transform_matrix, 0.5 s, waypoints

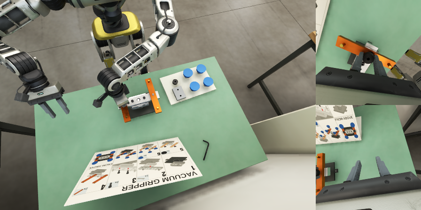R 491 -318 187, 58 2 -82, 4 -100 0, 43. L 490 -72 124, 0 0 -100, -97 -23 0, 30. Base. Camera 758 -6 762, -30 13 -94, 30 95 4
right matrix: 0.817 0.037 0.576 0.491 0.030 -0.999 0.021 -0.318 0.576 0.001 -0.817 0.187; gripper: 0.043
left matrix: 0.231 -0.973 0.000 0.490 -0.973 -0.231 0.001 -0.072 -0.001 0.000 -1.000 0.124; gripper: 0.030
base: 0.000 0.000 0.000

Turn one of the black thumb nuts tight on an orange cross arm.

right matrix: 0.817 0.037 0.576 0.490 0.030 -0.999 0.021 -0.318 0.576 0.001 -0.817 0.187
left matrix: -0.809 -0.587 -0.006 0.490 -0.587 0.809 0.004 -0.072 0.002 0.007 -1.000 0.124; gripper: 0.000
